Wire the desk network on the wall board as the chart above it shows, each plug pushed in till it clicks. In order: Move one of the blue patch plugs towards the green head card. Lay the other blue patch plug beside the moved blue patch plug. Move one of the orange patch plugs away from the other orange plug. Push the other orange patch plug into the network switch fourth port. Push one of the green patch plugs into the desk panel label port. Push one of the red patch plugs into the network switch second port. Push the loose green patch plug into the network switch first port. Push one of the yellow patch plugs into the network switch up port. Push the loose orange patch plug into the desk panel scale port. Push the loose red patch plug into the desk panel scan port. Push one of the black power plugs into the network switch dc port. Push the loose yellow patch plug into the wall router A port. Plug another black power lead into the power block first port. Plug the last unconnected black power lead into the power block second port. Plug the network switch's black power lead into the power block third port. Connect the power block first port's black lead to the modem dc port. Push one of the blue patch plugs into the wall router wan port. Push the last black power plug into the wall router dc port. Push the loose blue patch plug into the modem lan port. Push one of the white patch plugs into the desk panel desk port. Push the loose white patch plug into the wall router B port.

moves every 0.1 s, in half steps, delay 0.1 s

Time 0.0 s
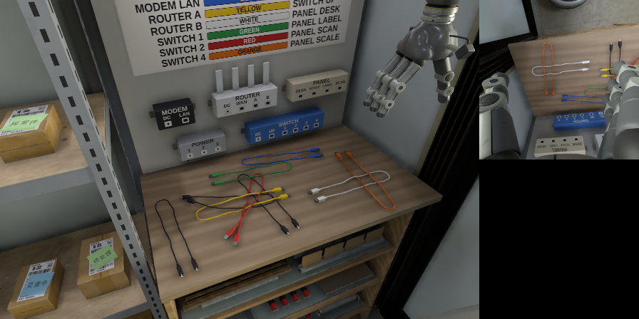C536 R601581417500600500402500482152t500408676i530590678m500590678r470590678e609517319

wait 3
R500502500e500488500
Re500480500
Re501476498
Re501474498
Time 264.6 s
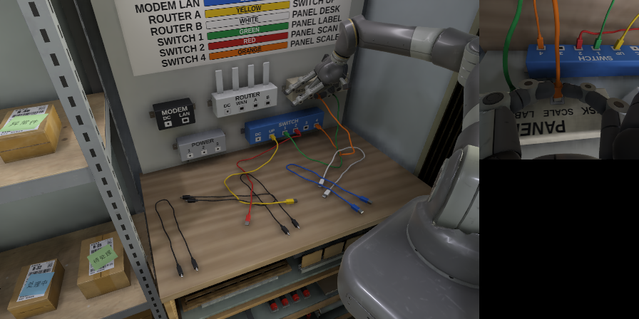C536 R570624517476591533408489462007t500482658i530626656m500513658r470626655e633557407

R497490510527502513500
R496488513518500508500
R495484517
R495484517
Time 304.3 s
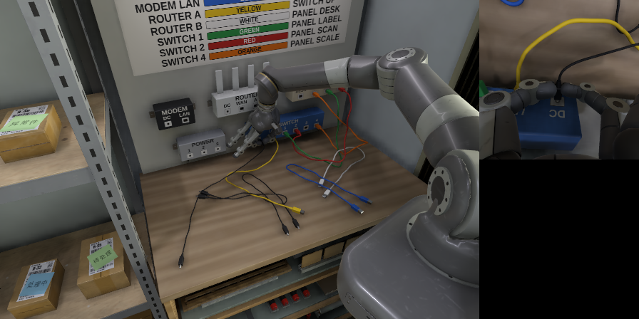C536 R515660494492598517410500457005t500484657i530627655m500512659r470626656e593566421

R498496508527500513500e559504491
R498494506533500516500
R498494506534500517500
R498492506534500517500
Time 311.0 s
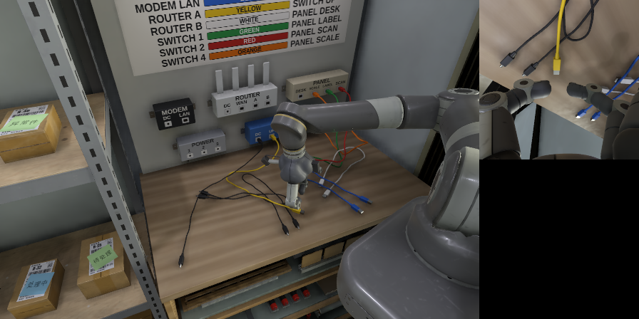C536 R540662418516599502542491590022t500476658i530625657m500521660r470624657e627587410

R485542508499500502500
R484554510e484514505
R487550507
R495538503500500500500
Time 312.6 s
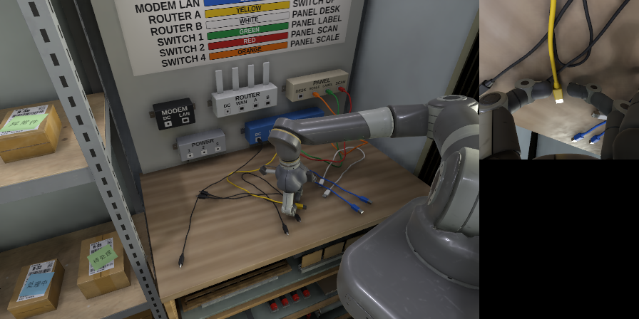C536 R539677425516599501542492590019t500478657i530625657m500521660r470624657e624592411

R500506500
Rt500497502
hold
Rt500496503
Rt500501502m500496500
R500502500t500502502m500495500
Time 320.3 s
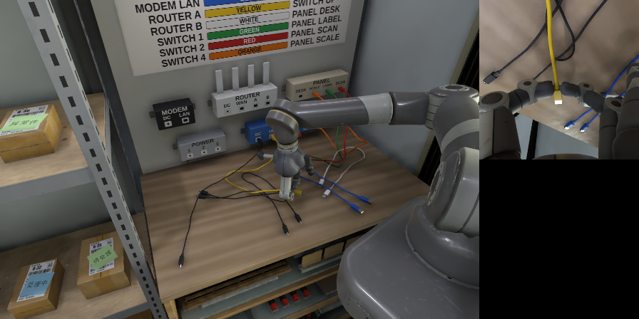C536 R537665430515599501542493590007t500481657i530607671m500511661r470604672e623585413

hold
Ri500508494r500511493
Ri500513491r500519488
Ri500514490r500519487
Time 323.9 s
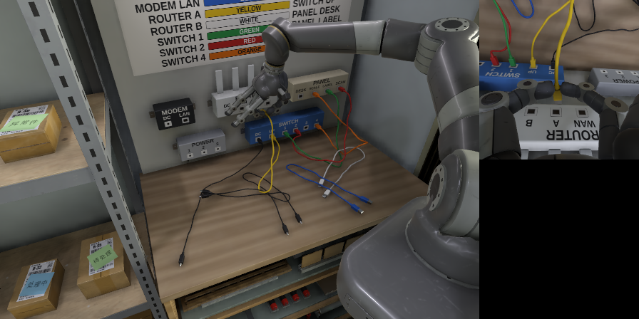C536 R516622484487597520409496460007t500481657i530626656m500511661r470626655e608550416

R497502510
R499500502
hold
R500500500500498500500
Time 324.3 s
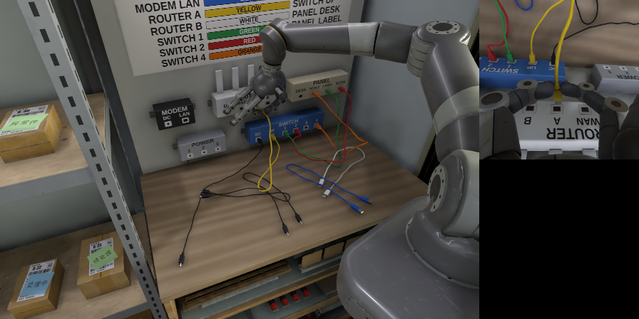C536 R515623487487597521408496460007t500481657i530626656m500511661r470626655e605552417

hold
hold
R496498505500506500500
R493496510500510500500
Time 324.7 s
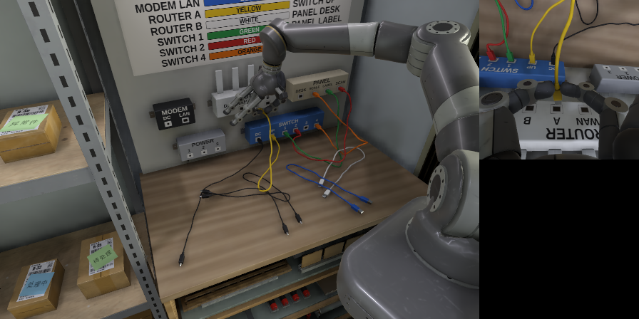C536 R515623487487597521409496459007t500481657i530626656m500511661r470626655e606552417

R491496514500508500500
R494498513
R496500511
R497500510
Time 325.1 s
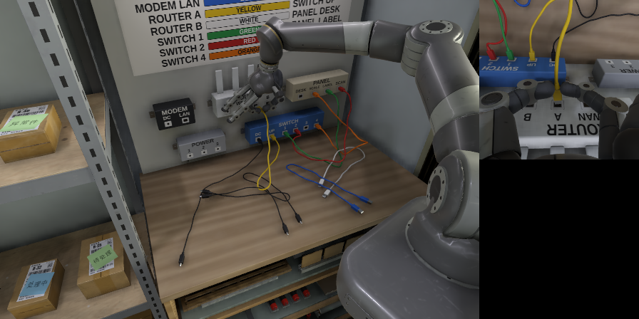C536 R514622490488597521407496464007t500481657i530626656m500511661r470626655e602551417

R497500510
R498500508502500501500
R498496506513500504500
R501492504525500508500
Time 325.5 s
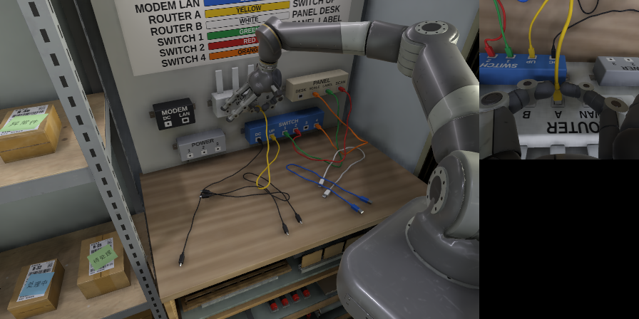C536 R513623492488597522407496464007t500481657i530626656m500511661r470626655e601552418

R501490503530502511500e554510489
R501490504530502511500
R500496506530500511500
R500496506527500513500
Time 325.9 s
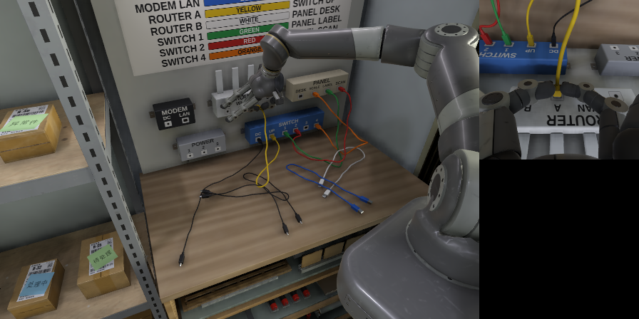C536 R512621492482589541407497464006t500482657i530626656m500511661r470626655e611553415

R499498510518502510500
R498498514
R498498514502500501500
hold
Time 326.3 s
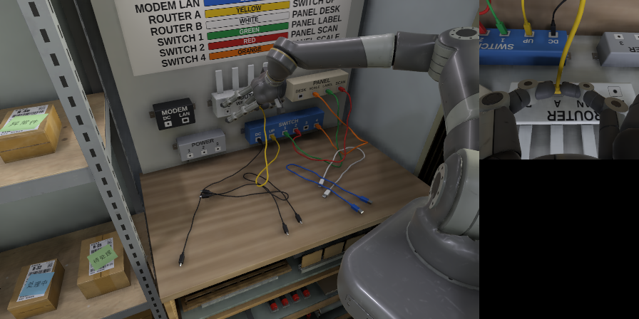C536 R512621492477582552407496464006t500482657i530626656m500511661r470626655e617554414

hold
hold
R501500511
R503500505
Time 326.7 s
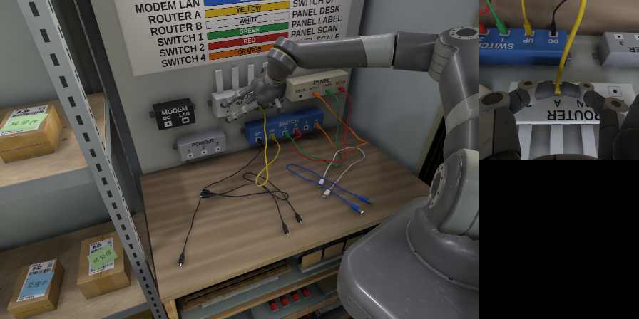C536 R512621492477582552407497464006t500482657i530626656m500511661r470626655e617554414

R506502495
R508504488e509502497
R512508481e514508496
R511512478
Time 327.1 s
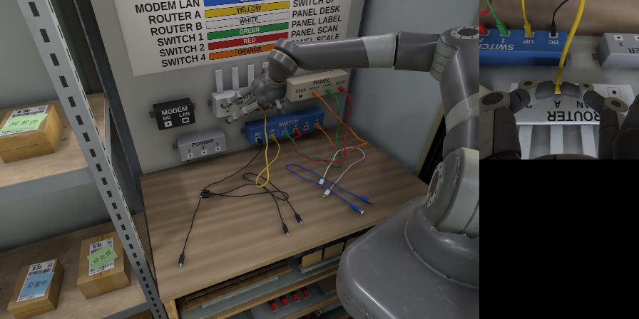C536 R513621491477582553407497464006t500482658i530626656m500511661r470626655e618554413

R506512481
R504508489
R502504494
R501500498498500499500
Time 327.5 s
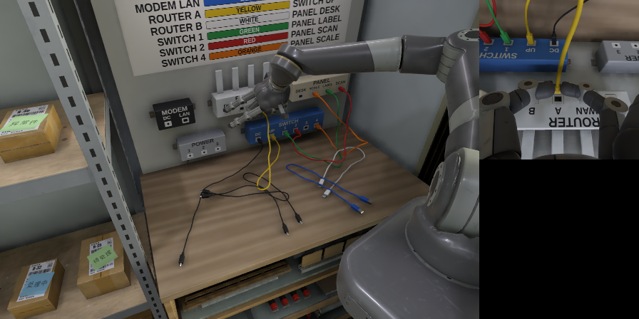C536 R515623487476581553407496464006t500482658i530626656m500511661r470626655e621555412

hold
hold
R496492505503500497500
R491486510506500494500
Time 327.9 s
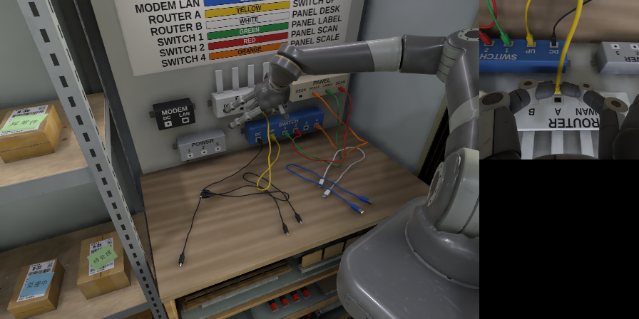C536 R515623487477582552407496464006t500482658i530626656m500511661r470626655e621555412

R491490510
R493496510
R498500512
R498500512502500501500
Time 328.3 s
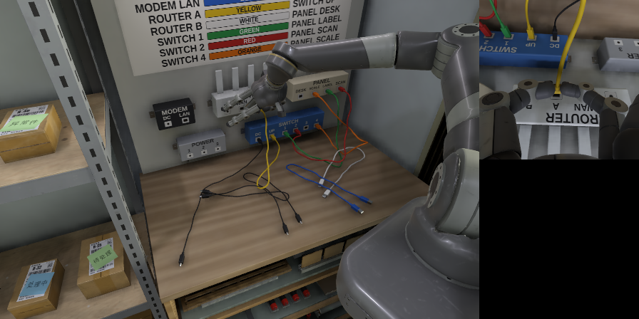C536 R513621489479581555407500464006t500482658i530626656m500511661r470626655e618553413

R496500507
R496498507
R496498507
R498496508
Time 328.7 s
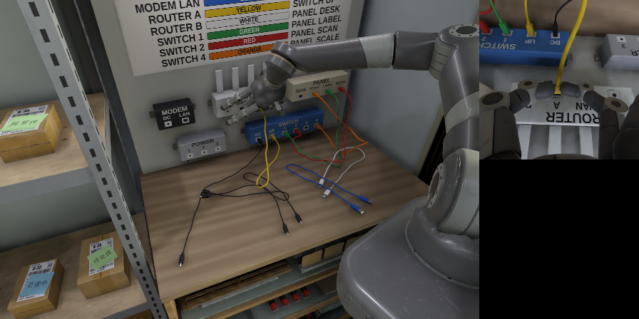C536 R512621491479581555407500464006t500482658i530626656m500511661r470626655e616553413

R498498508e497508503
R496498511
hold
hold
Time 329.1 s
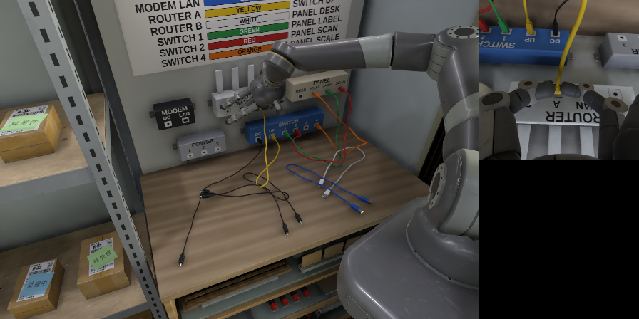C536 R512621492479581555407500464006t500482658i530626656m500511661r470626655e616554414

hold
hold
R496498511
R493496517
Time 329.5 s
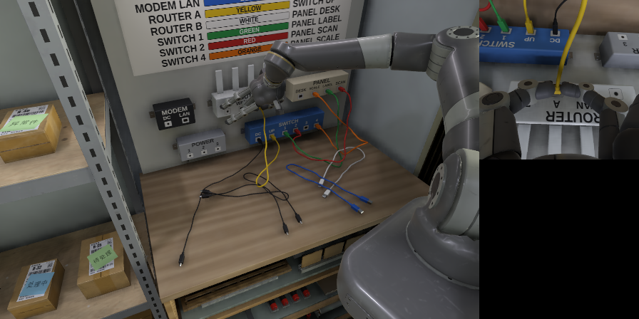C536 R512621493479581555407500464006t500482658i530626656m500511661r470626655e616554414

R492496520
R492496525
R492498527
R492500527
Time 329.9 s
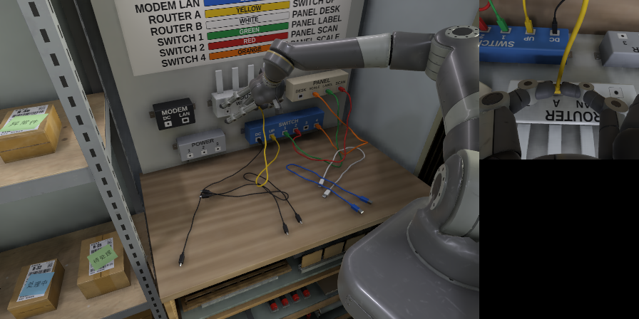C536 R511621493479581555406500465006t500482658i530626656m500511661r470626655e615554414

hold
R493502523
R498502512
R501502503
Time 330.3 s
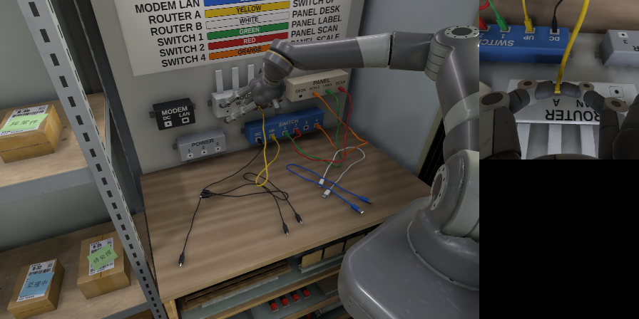C536 R511621493479581555406500465006t500482657i530626656m500511661r470626655e614554414

R502500501
hold
hold
hold
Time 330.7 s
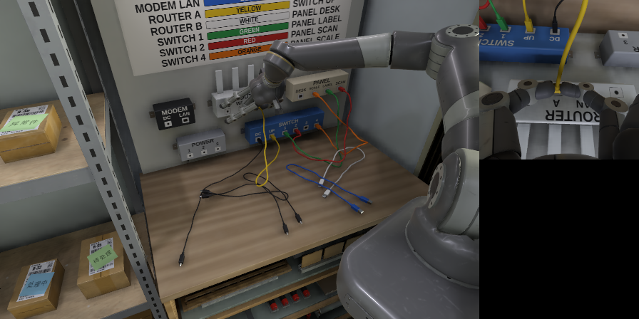C536 R511621493479580555407500464006t500482658i530626656m500511661r470626655e615553414

R498496508
R496494513
R494494519e490506505
R493496523
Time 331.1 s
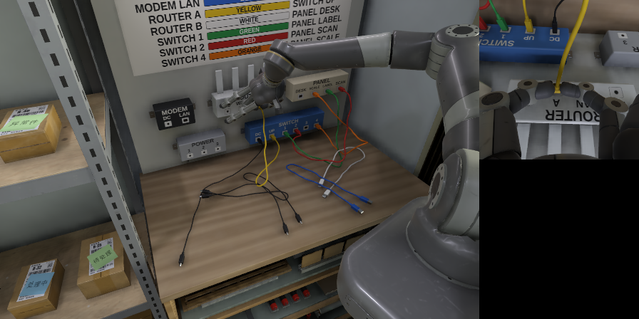C536 R511621493479581555407500464006t500482658i530626656m500511661r470626655e615553414

R493500523
R492502525
R492504525
R492506525
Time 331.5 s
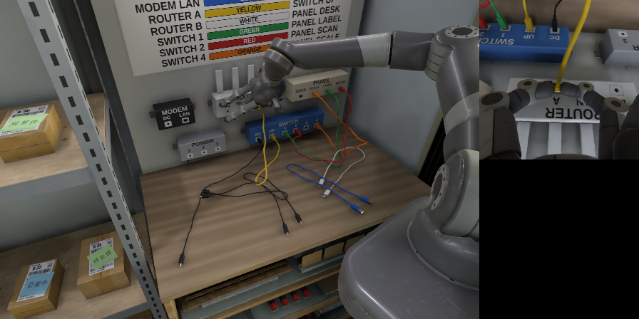C536 R511620494479581555407500464006t500481657i530626656m500511660r470626655e614554414

R492508525
R492510525
R492510525
R492510525r500497503
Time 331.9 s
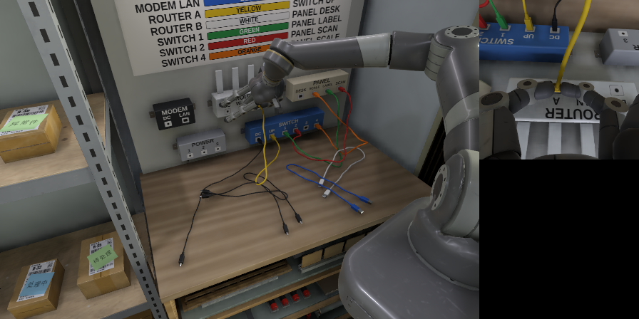C536 R511620494479581555407500465007t500481657i530626656m500511660r470626655e614554415

Rr500494506
R493508523
R498506512r500494506
R501504503
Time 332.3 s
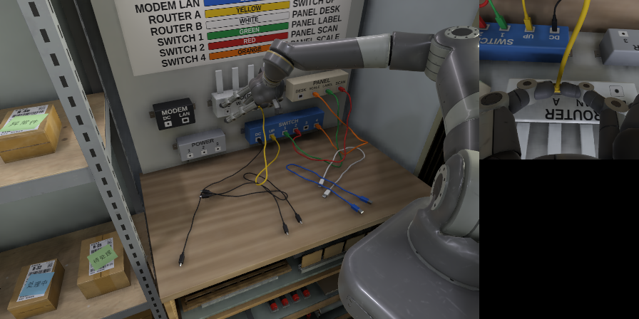C536 R511621494478580555407500464007t500481657i530626656m500511660r470624657e614554415

R502502501
hold
Rr500507494
hold
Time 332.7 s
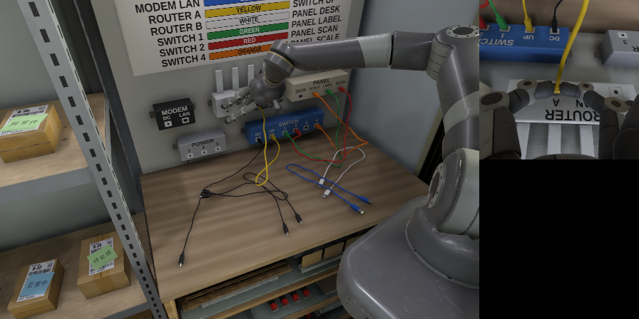C536 R511621493478580555407500464006t500481658i530626656m500511661r470620662e615553414

hold
R499502504r500506494
R499504504r500504496
R499506504r500502498
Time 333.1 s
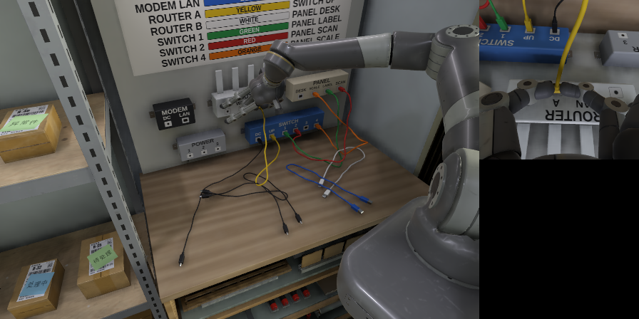C536 R511621493479580555407500464006t500481658i530626656m500511661r470625657e615553414

R498506508
R496506511
R495506517e492514506
R493506523e487512507
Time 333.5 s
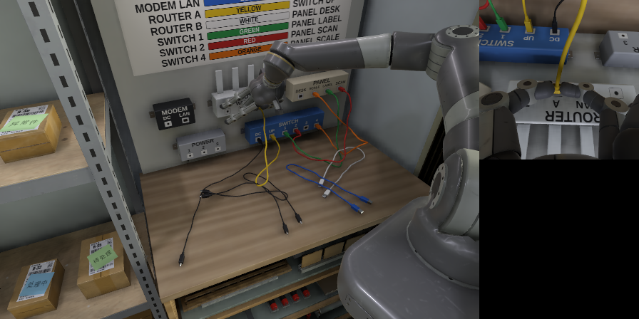C536 R511621493479580555407500464006t500481657i530626656m500511660r470625657e615554414

R492506527
R491506529
R490506531
Rr500503497
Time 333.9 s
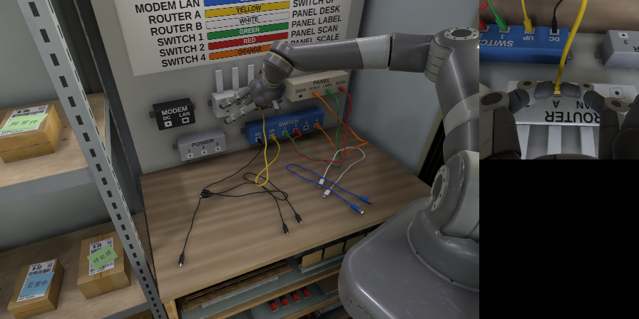C536 R511622494479581555406500465007t500481657i530626656m500511660r470625657e614555415

R492506527r500506493
R497506518
R500504508
R500504506r500506493
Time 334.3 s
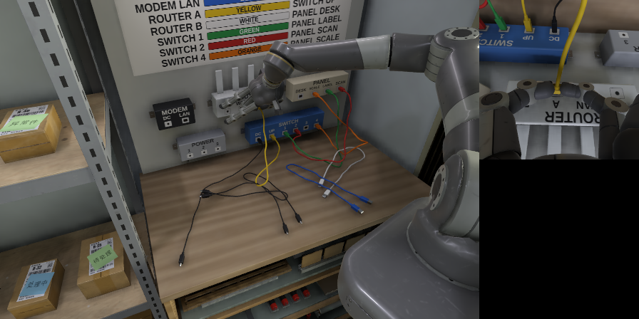C536 R511622494478580556407500464007t500481657i530626656m500511660r470626655e615555414

Rr500503497
hold
hold
R499504504497500501500
R499504502497500503500
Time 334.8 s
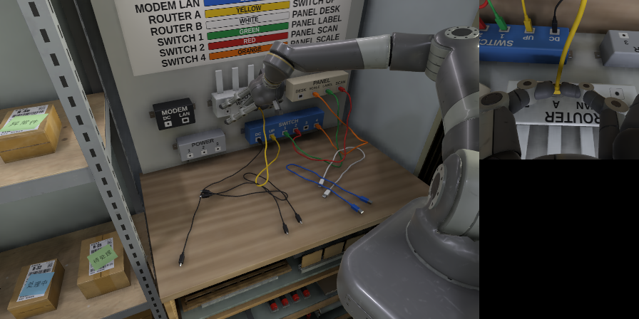C536 R511622494478580556407500464007t500481657i530626656m500511660r470627655e615554414

R499506504496500505500
R498506506496500505500
R496506511
R495508517
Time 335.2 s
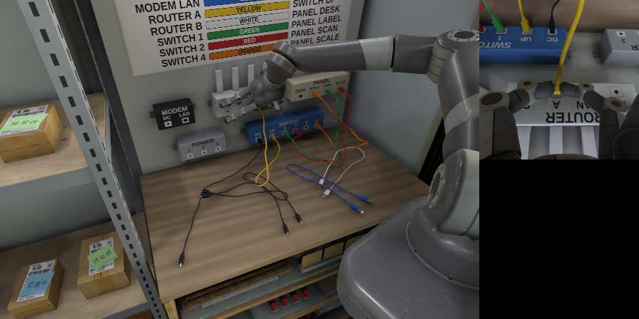C536 R511622493476580555407496464006t500481657i530626656m500511661r470627655e617556414

R493508521e489516507
R492508525e489516507
R492508525e487508507
R493506521
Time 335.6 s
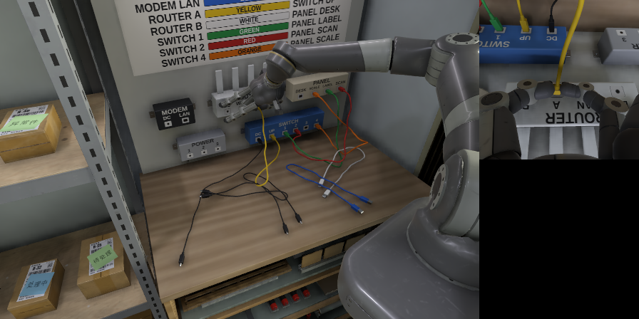C536 R511622495475580554407496464007t500481657i530626656m500511660r470628654e616558415

R492508520r500504496
R494508519
R496506511r500503497
R499502502498502499500
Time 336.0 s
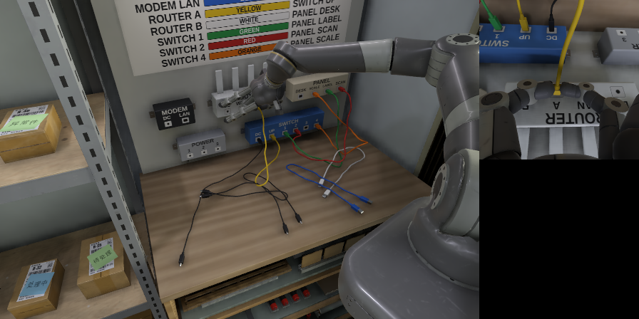C536 R511622495474580554407495463007t500481657i530626656m500511660r470630652e616558415

R500502500r500499500
Rr500495505
R499502502
Rr500493507
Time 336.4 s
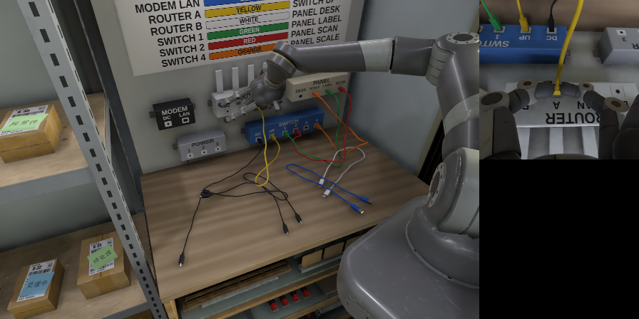C536 R511622495475580554407495464006t500481657i530626656m500511661r470630652e617557414

Rt500516491m500474482r500497503
Rt500506497m500490495r500499501
Rt500499500m500501500r500501498
Rt500498500m500502500
